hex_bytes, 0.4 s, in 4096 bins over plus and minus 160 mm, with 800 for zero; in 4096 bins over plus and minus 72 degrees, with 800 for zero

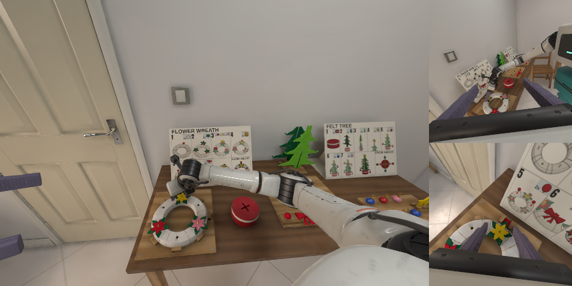R -147 526 466, -29 86 43, 83 0 56, 72. L -294 200 150, 76 28 58, 60 3 -80, 128. Base. Head -36 30. Camera 1364, 0 50 87, 100 0 0

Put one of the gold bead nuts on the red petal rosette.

8378007AA8008008006FD800800800800800800000800800800800800
